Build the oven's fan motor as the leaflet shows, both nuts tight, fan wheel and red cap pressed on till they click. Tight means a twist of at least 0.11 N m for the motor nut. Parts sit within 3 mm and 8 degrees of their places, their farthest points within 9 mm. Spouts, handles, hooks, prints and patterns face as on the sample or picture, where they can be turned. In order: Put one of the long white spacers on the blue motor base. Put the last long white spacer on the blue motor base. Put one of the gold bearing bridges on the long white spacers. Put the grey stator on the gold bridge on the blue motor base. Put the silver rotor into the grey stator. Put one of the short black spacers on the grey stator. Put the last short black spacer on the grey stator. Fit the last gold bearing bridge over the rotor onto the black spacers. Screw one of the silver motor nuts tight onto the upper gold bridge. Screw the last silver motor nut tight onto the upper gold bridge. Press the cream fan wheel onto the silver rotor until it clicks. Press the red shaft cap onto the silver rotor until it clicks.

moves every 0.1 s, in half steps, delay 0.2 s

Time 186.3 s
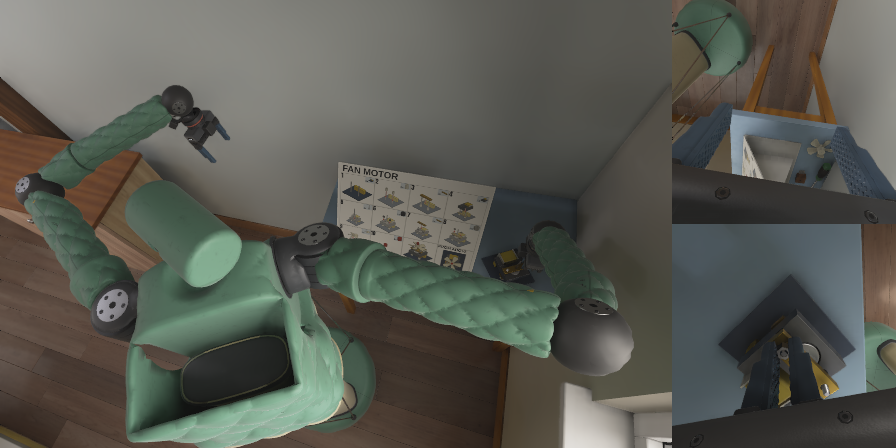C560 R609804364501600500464501407010e572663278 L363731456519598493536500593090e242697402

R497506497501584502500
R497506497501586502500
R497506497500586500500e509494523
R497506497500584500500
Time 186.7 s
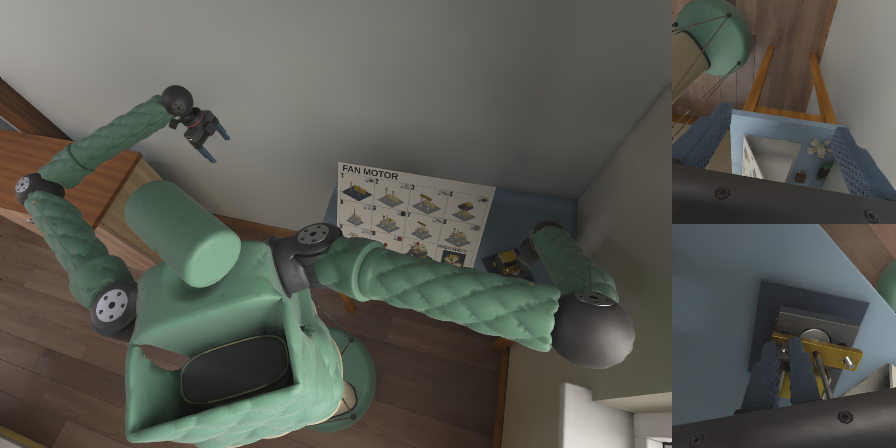C560 R609804364501600501417501445010e572661280 L363731456519598493536500593090e242697402

R497506497500586500500
R497506497501586502500
R497506497501586502500e508494522
R497506497500586500500
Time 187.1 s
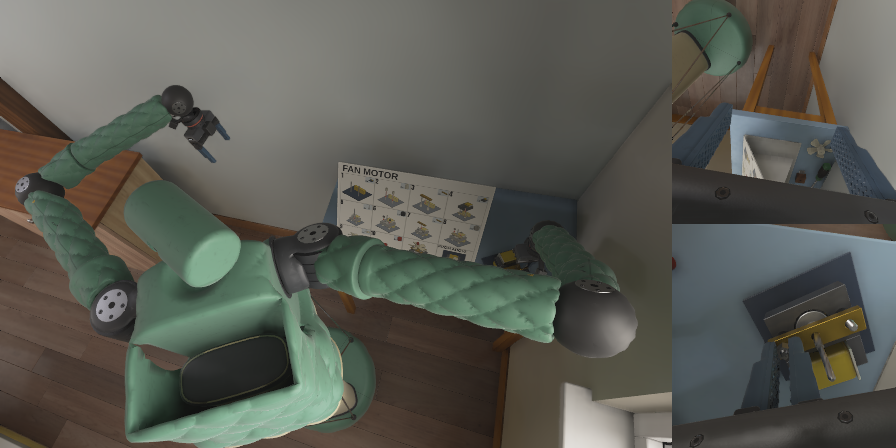C560 R609804364501600500400501503010e573658284 L363732456519598493536500593090e242697402

R499504496500586500500
R497504497500586500500
R497504497500584500500e509492529
R497504497500584500500
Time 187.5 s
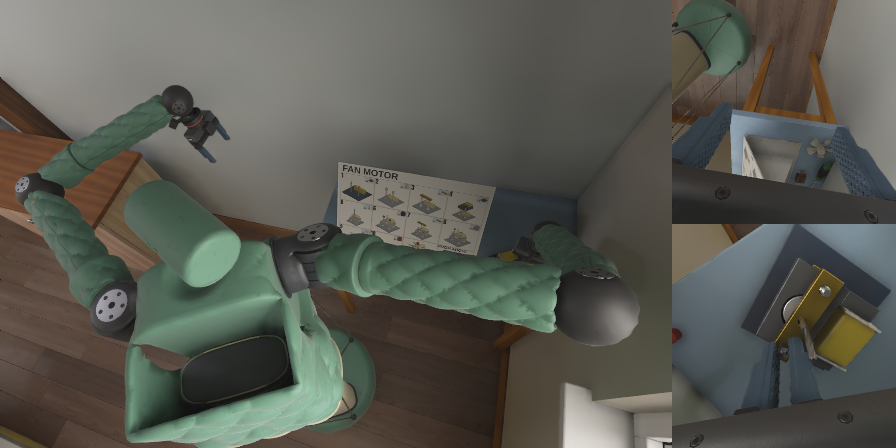C560 R609804364501600501420500560010e573654287 L363731456519598493536500593090e242697402

R499504496501586502500
R499504496501588502500
R497504497500586500500
R497504497500586500500
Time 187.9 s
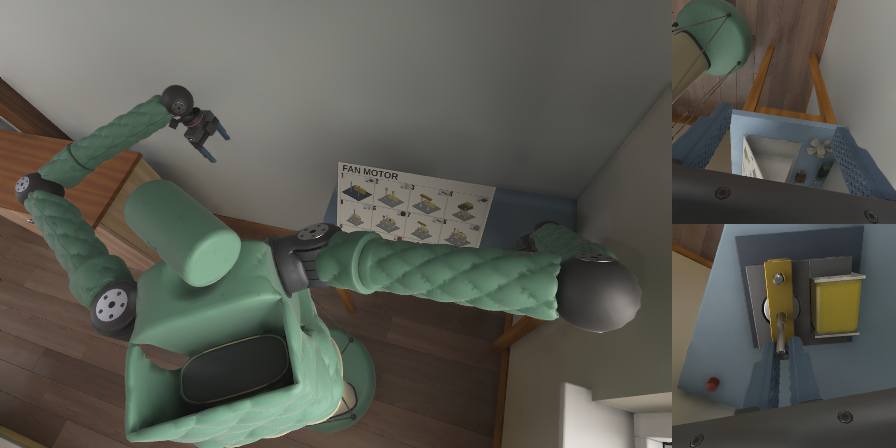C560 R609804364500600501469500595010e574651292 L363731456519598493536500593090e242697402

R497504497500584500500e508486543
R499504496500584500500
R499504496500582500500
R499504496500564500500
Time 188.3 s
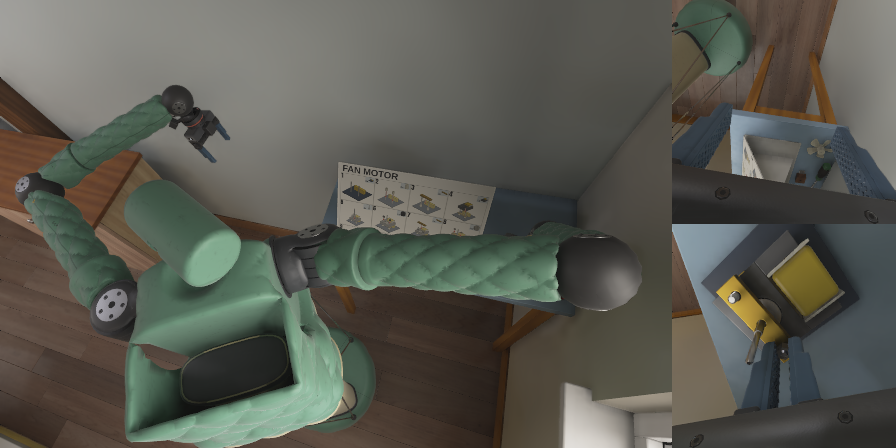C560 R609804364501600500530499596010e574646298 L363732456519598493536500593090e242697402

R497496497500482500500
hold
R499496496
hold
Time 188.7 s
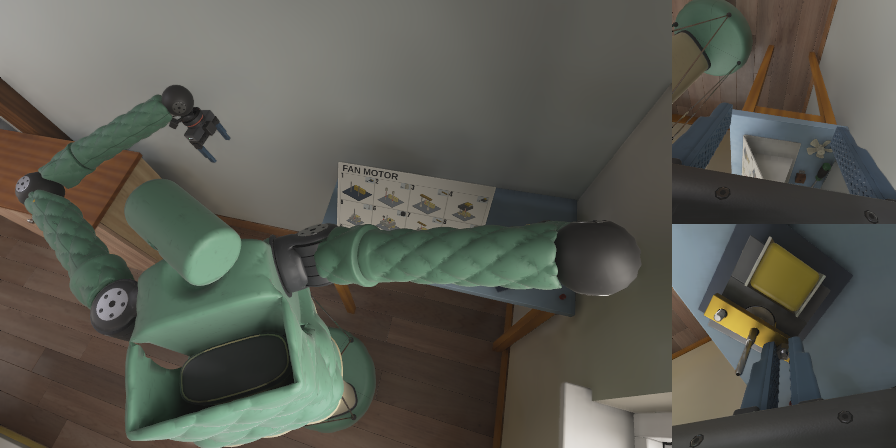C560 R609804364501600500544499590010e574644303 L363732456519598493536500593090e242697402

hold
R499500498
R499502498
R499504498500512500500
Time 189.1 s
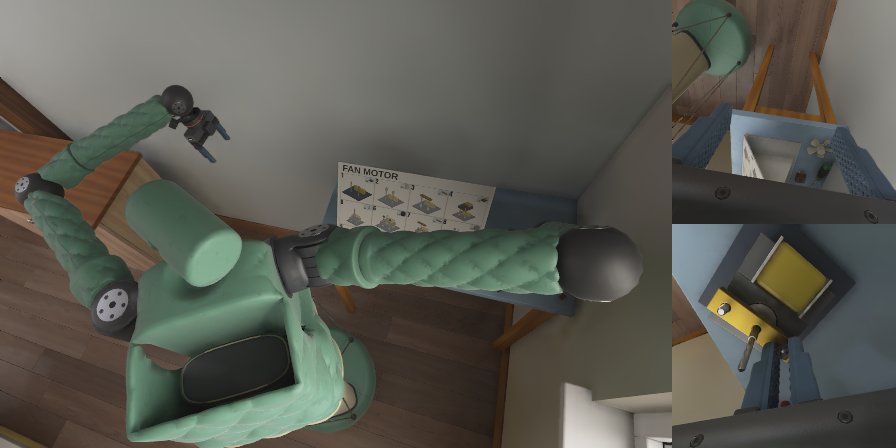C560 R609804364501600501542499591010e574644301 L363731456519598493536500593090e241697402

R499504496500520500500
R499504496500518500500
hold
hold
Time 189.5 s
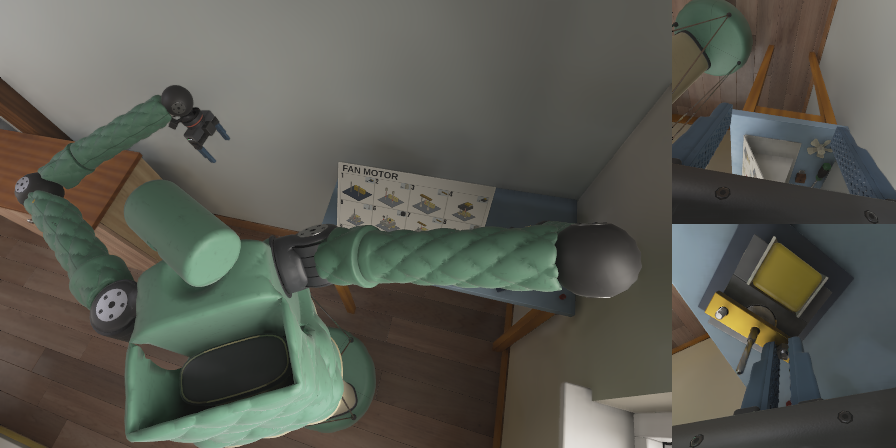C560 R609804364501600501549499587010e574644302 L363731456519598493536500593090e242697402

hold
R497502497
R497502497500506500500
R497502497500530500500
R497502497500556500500
R497502497498572501500
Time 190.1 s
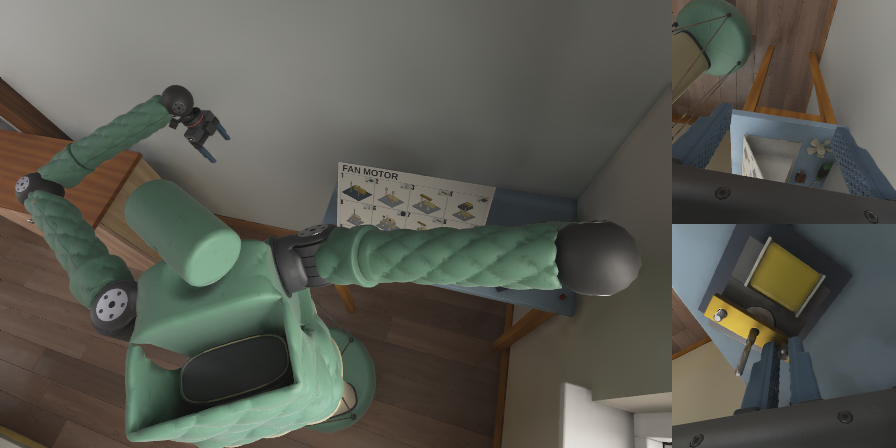C560 R609804364501600500552499585010e574643303 L363731456519598493536500593090e242697402

R497502497500576500500e506490545
R497500497500576500500
R497500497500574500500
R497500497500574500500
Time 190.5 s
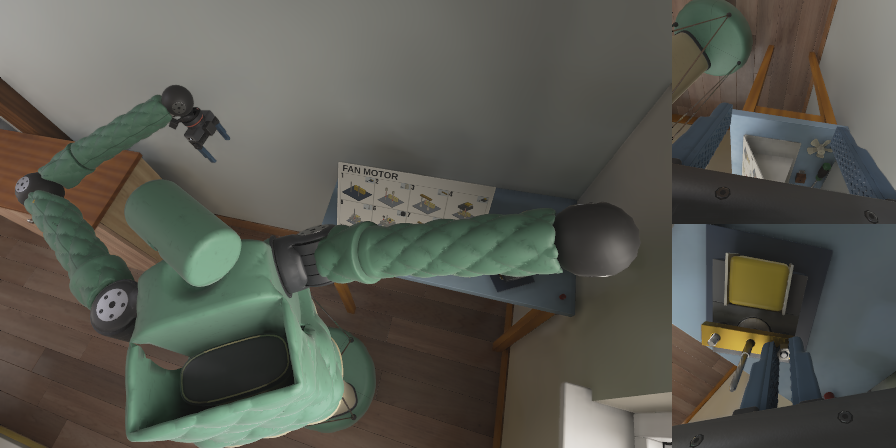C560 R609804364500600500584500555011e574640310 L363731456519598493536500593090e242697402

R497500497500570500500
R497500497499552498500
R497500497499538498500
R497500497502528499500
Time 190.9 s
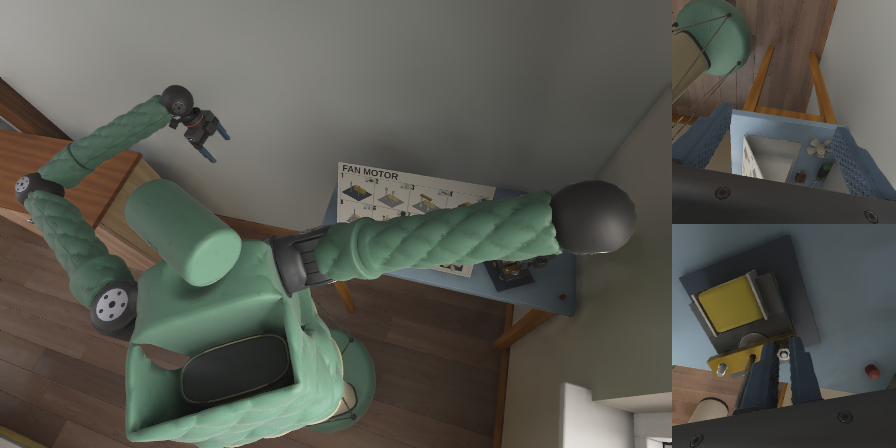C560 R609804364500600500600500507011e574637318 L363731456519598493536500593090e242697402

R497500497502526499500
R497500497500526500500
R497500497500522500500e502498540
R497496497500514500500
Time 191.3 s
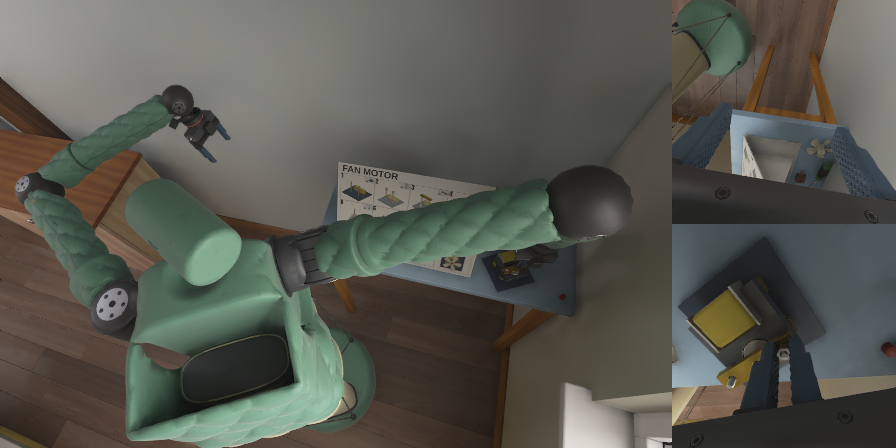C560 R609804364500600500599500484011e574635322 L363731456519598493536500593090e242697402

R499492498500506500510e499494533
R499492498500502500503e499496524
Re501498517
hold
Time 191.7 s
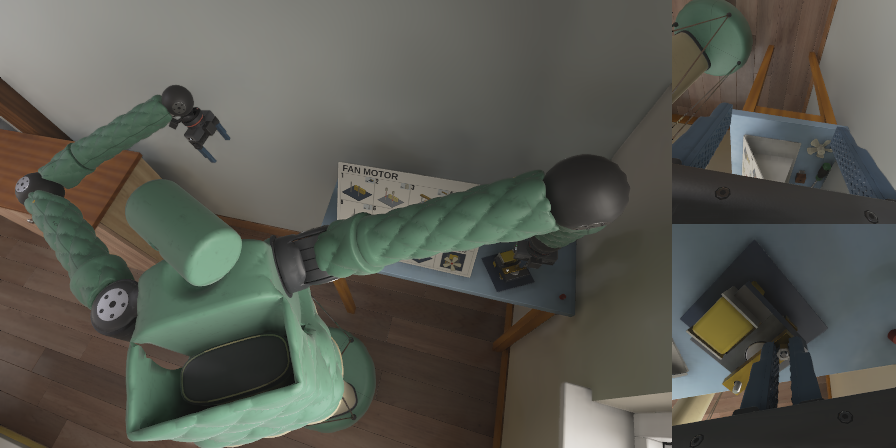C560 R609804364500600500596500473011e573634327 L363731456519598493536500593090e242697402

hold
hold
hold
hold
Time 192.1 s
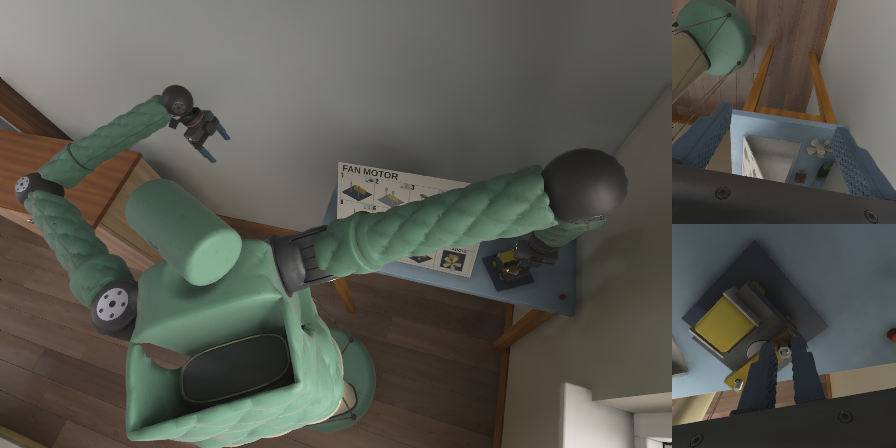C560 R608804364500600500596500473014e573633328 L363731456519598493536500593090e241697402

hold
hold
R497496497
hold
hold
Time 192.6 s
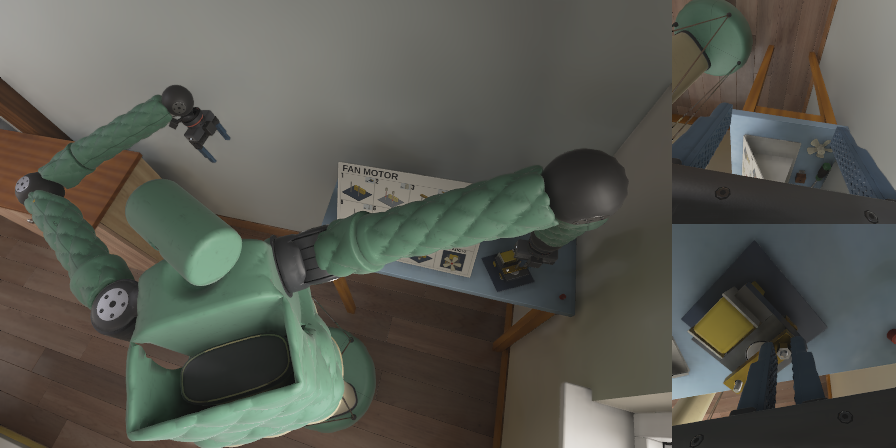C560 R609804364500600500596500473014e573633328 L363731456519598493536500593090e242697402

hold
R499498498500458500500
R499498498500416500500
R499496496502398499500e507528437
R499496496502394499500
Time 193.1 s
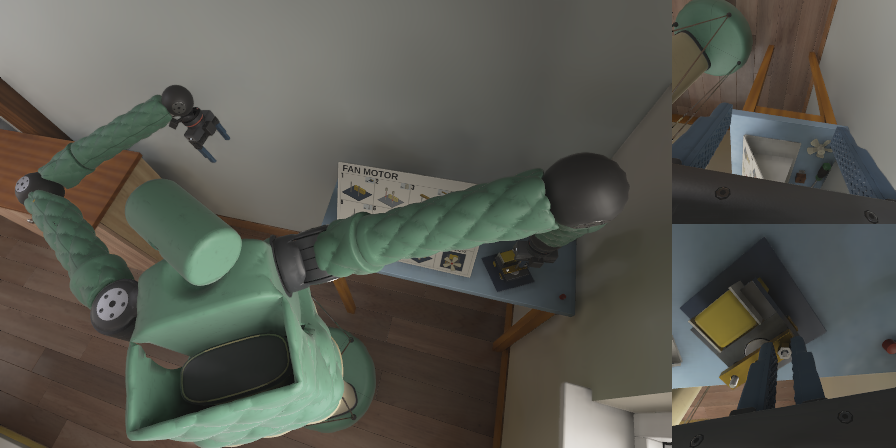C560 R608804364500600500600500492014e573633326 L363732456519598493536500593090e242697402

R499496496500394500500
R499496498500394500500
R497496500500396500500
R499498498500394500500
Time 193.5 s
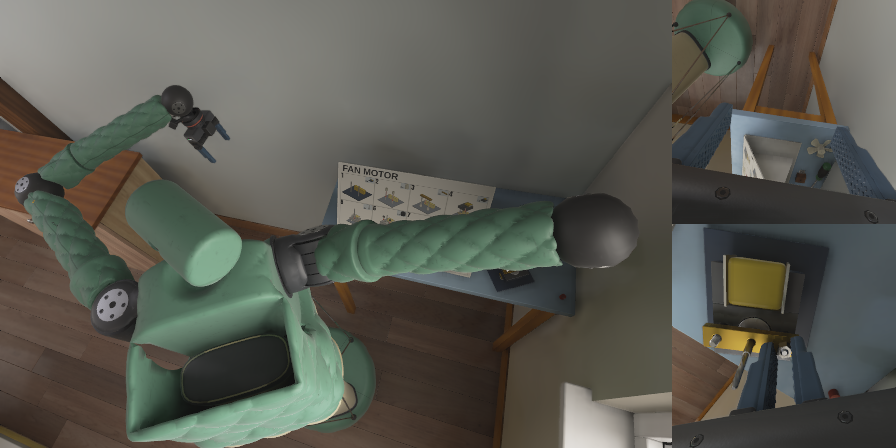C560 R609804363500600500578500563014e574638312 L363731456519598493536500593090e241697402

R499498498500396500500
R499498498500396500500
R497496497500398500500
R499496496500396500500e503534463
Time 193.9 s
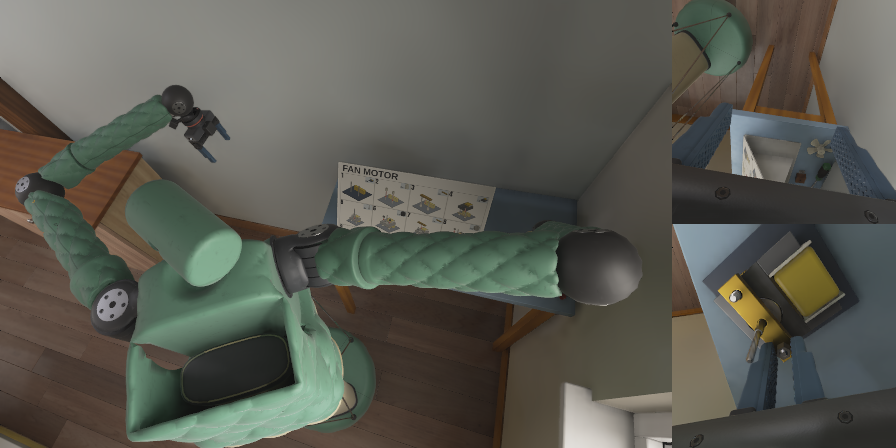C560 R608804364500600500511500599014e574645300 L363732456519598493536500593090e242697402

R500496497500396500500
R499498498500398500500
R499498498500394500500
R499498498500394500500e502528477
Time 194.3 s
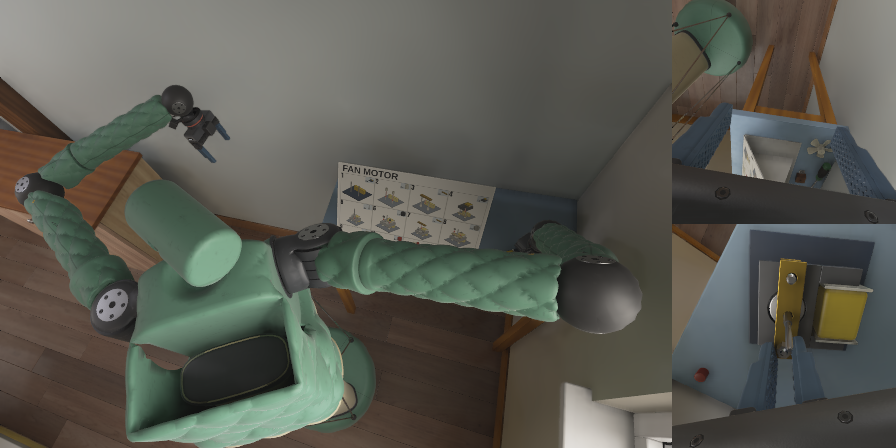C560 R609804364500600500441500580014e573651291 L363731456519598493536500593090e242697402

R499496498500394500500
R497496497500394500500
R497496497500396500500
R497496497500394500500e503524485
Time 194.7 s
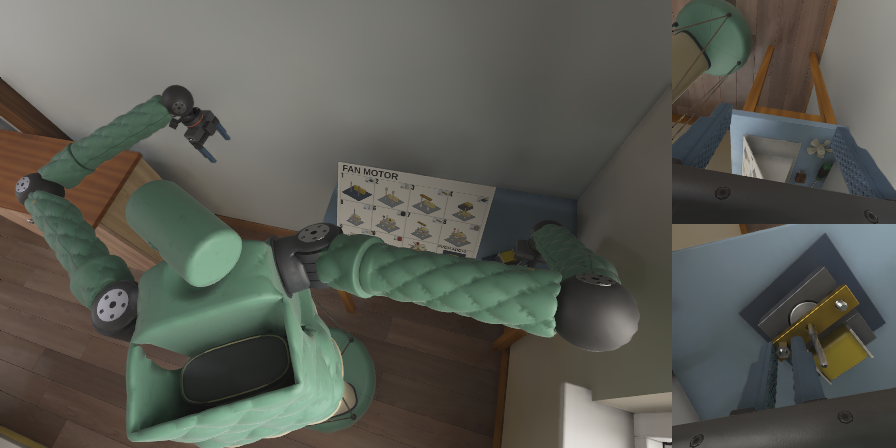C560 R609804364500600500401500517014e573656285 L363731456519598493536500593090e242697402

R499496498500396500500
R500498497500402500500
R500498497500436500500
R499498498500474500500
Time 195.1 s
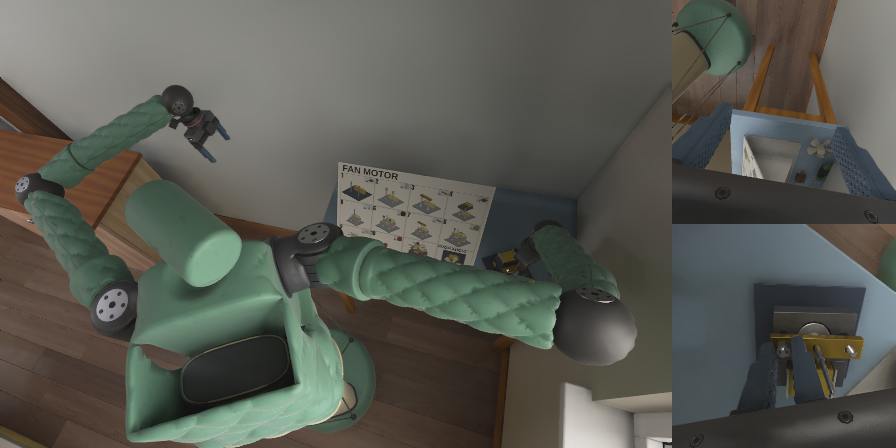C560 R608804364500600500416500445014e572659281 L363731456519598493536500593090e242697402

hold
R497496497502500499492
hold
hold
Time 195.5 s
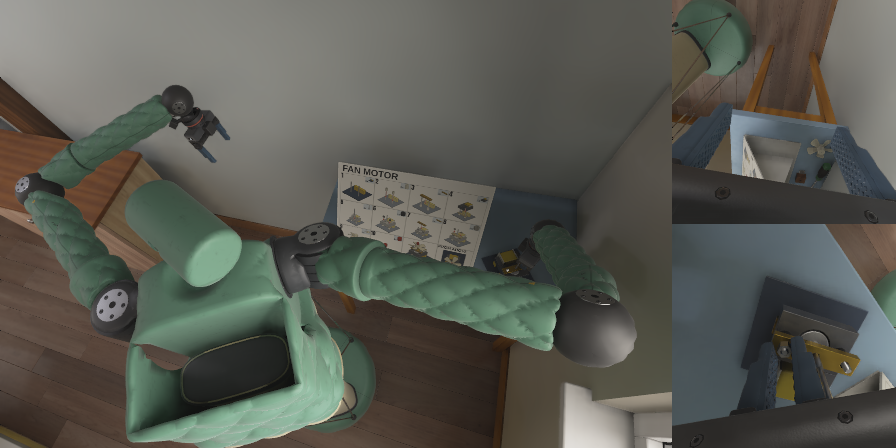C560 R609804364500600500429500430014e573661281 L363731456519598493536500593090e242697402

hold
hold
hold
R499498496500534500500e506504510
R499500496500568500500
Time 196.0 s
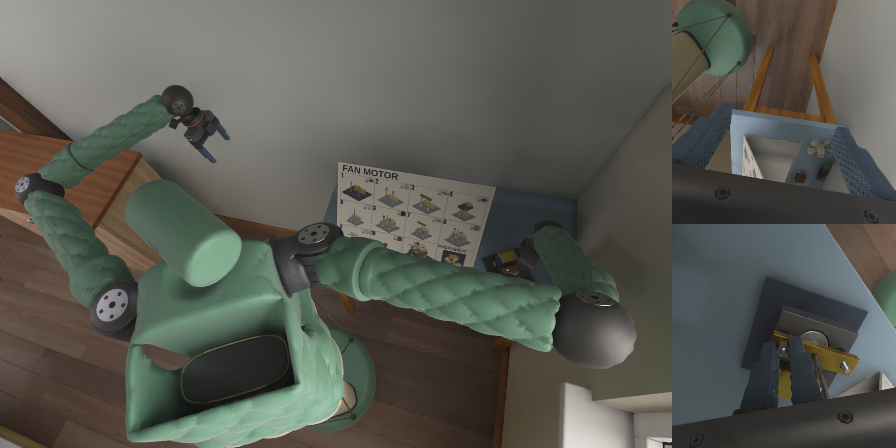C560 R608804364500600500429501430011e572660280 L363731456519598493536500593090e242697402

R497502497500584500500
R497502497500578500500e509496523
R499502498500560500500
R497502497501542502500
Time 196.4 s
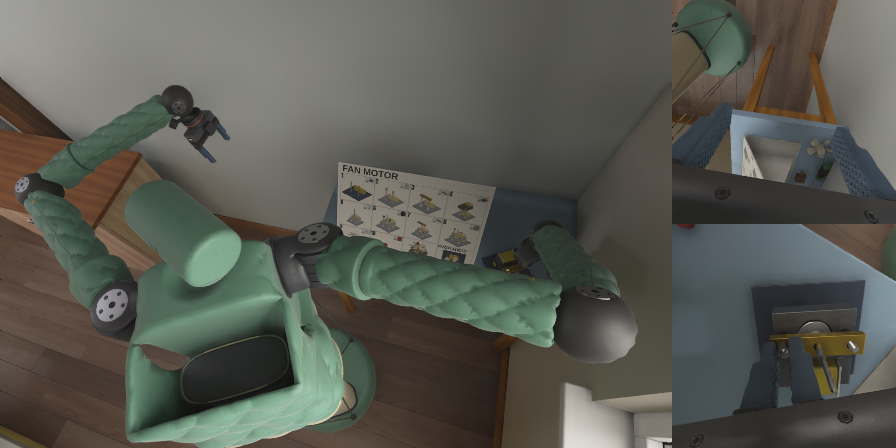C560 R609804364501600500405501468011e573659282 L363731456519598493536500593090e242697402

R497504497501530502504
R497504497500528500500
R497504497500528500500
R499504498500530500500
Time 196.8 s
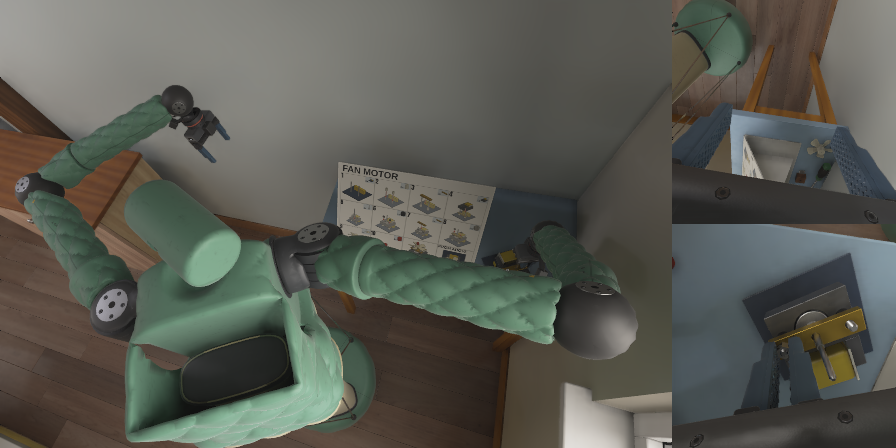C560 R609804364500600501400500497010e573658283 L363731456519598493536500593090e242697402

R499504498500530500500
R499504498500528500500
R499504498500528500500e508506512
R497504497500528500500
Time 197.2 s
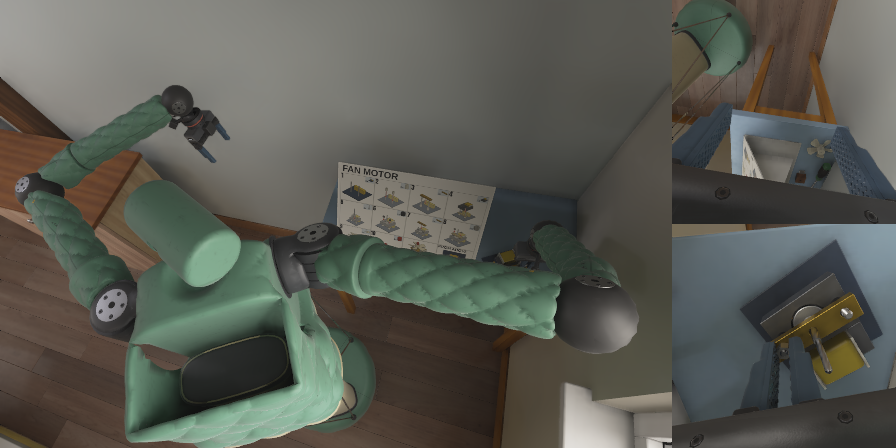C560 R609804364500600500401500517011e573656285 L363731456519598493536500593090e242697402

R497504497500528500500
R497506497500532500500
R499506498500552500500
R499504498500570500500
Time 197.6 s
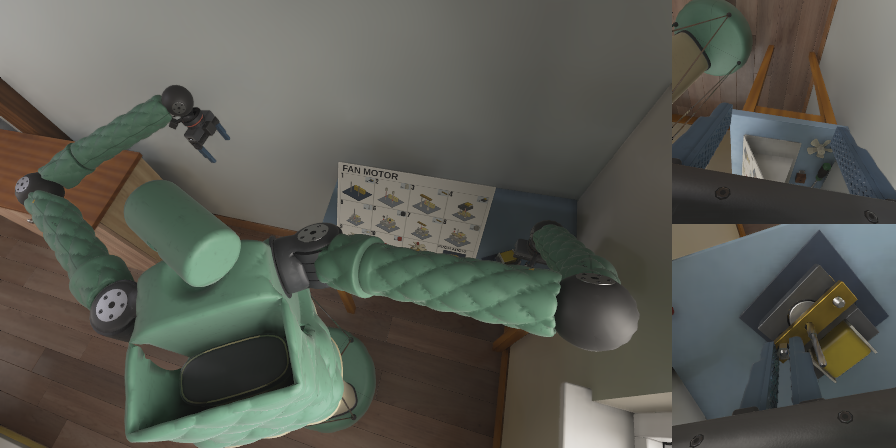C560 R609804364500600500407500536012e573656286 L363731456519598493536500593090e242697402

R499504498500580500500e508492528
R497504497502584499500
R499504498502584499500
R499504498500582500500
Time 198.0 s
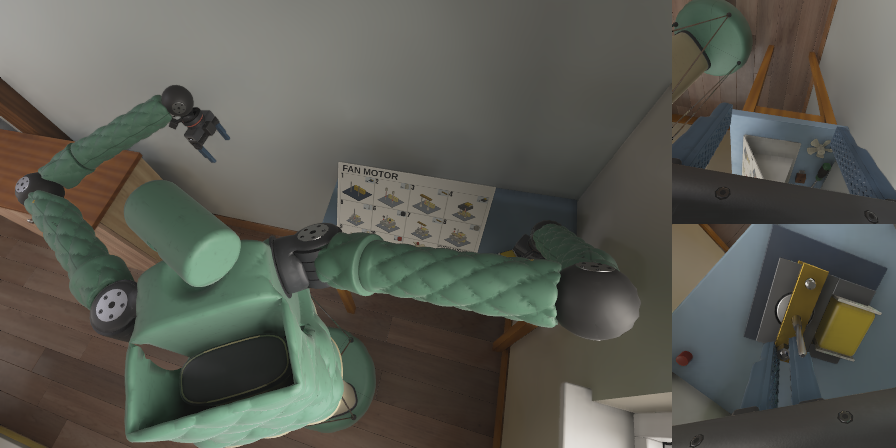C560 R609805363500600500436500577011e574653289 L363732456519598493536500593090e242697402

R499504498500584500500e508486538
R499504498502584499500
R499504498502584499500
R499504498499580498500
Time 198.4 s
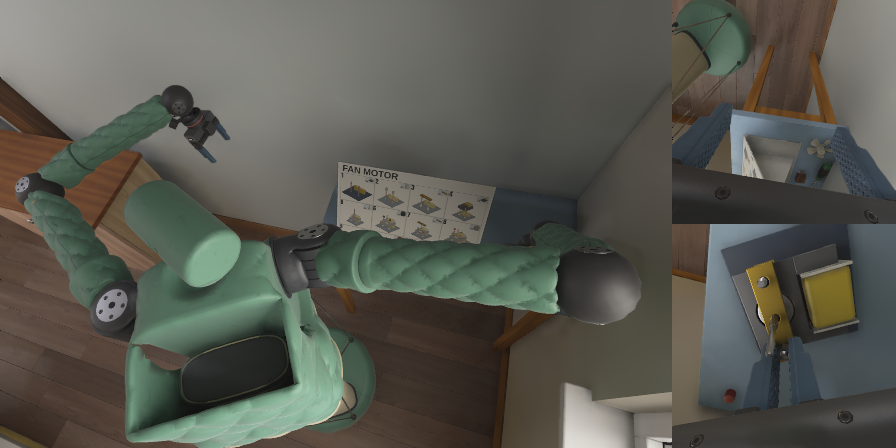C560 R609805364500600500490500599011e574650294 L363731456519598493536500593090e242697402

R499504498500562500500e507490536
R499502498502542499500
R497502497502530499500
R497502497500528500500
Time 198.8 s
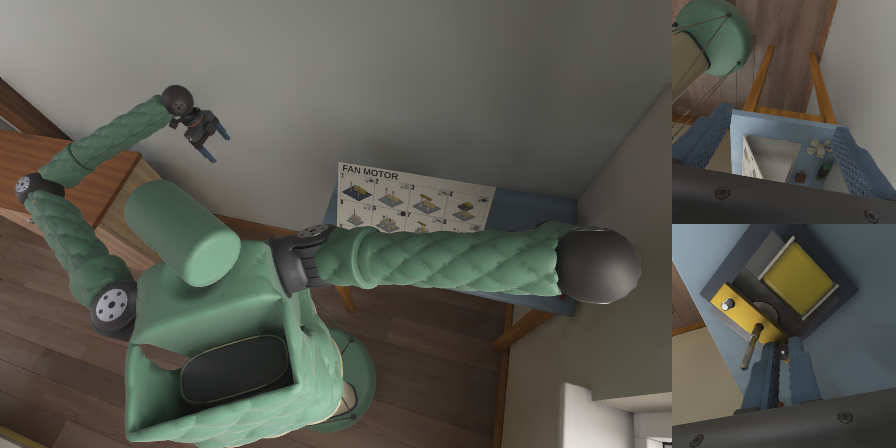C560 R609805364500600500538500592010e574645301 L363732456519598493536500593090e242697402

R497502497500528500500
R499502498502532499500e506498526
R499502498502552499500
R497502500500572500500
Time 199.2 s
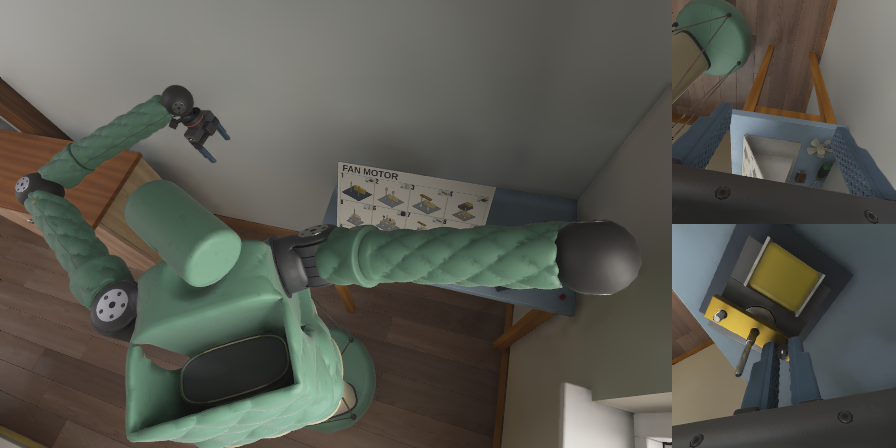C560 R609805363500600500556500583011e574644303 L363731456519598493536500593090e242697402

R497504500499582498500e505484556
R497502500500580497500
R499502498502560499500
R499502498502540499500
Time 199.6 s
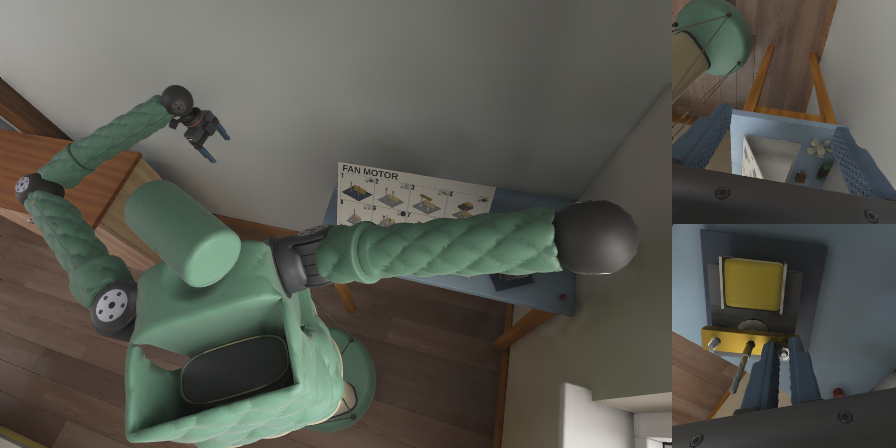C560 R609805363500600500589500545011e574640310 L363732456519598493536500593090e242697402

R499502498500530500500
R499502498500528500500
R499502498502528499500
R499502498500530497500
